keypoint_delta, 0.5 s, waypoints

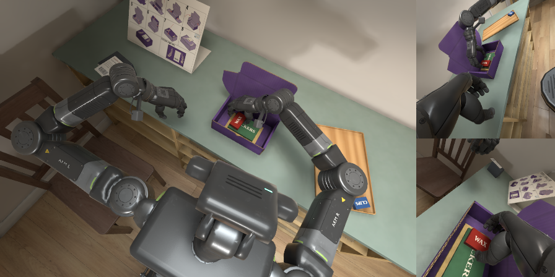R 166 732 423, 0 100 0, -83 0 55, 57, tips 15 11 124, 21 83 126, 4 83 126, -12 84 122, -27 85 109. L -100 638 373, 0 100 0, -97 0 -22, 39, tips 15 -20 124, 21 -74 126, 4 -73 125, -12 -74 121, -27 -77 109. Base. Camera 1602, 5 91 40, 100 -5 0

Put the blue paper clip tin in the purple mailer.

R539444472494499484507500514t500499500i500500500m500500500r500501500l500500500 L500500500500500499500500500t500499500i500500500m500500500r500500500l500500500 B500500500
